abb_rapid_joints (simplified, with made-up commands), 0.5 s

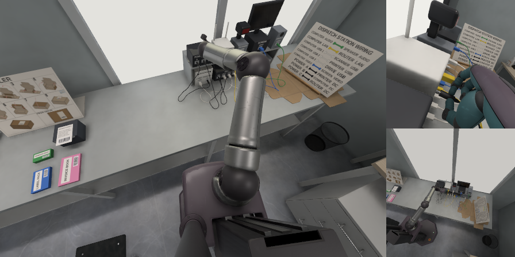R joints 15 63 36 56 84 -70 -57, 786 -140 185, 36 -24 -90, 18 -93 31, 1, tips 18 35 106, 19 56 108, 6 45 62, -10 43 56, -22 42 51. Torso joints 682. Base. Head -6 61. Camera 9 146 750, 48 -5 -87, -11 -99 0
MoveAbsJ [15.3,63.0,36.1,56.5,83.9,-70.0,-57.5], v10, fine, tool0;
g_MoveTo 0.5;
Set_thumb [18.0,35.0,106.1];
Set_index [19.4,55.9,108.1];
Set_middle [6.4,45.1,62.0];
Set_ring [-10.4,42.6,55.9];
Set_little [-22.0,42.0,51.0];
Set_torso [682.1];
Set_base [0.0,0.0,0.0];
Set_head [-6.4,60.8];

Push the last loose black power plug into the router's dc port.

MoveAbsJ [14.8,63.4,36.1,55.3,84.0,-70.1,-58.1], v10, fine, tool0;
g_MoveTo 0.0;
Set_thumb [19.7,46.1,100.0];
Set_index [20.3,45.9,101.1];
Set_middle [6.4,45.1,63.0];
Set_ring [-10.7,43.1,56.3];
Set_little [-21.6,42.0,51.1];
Set_base [-0.1,0.0,0.0];
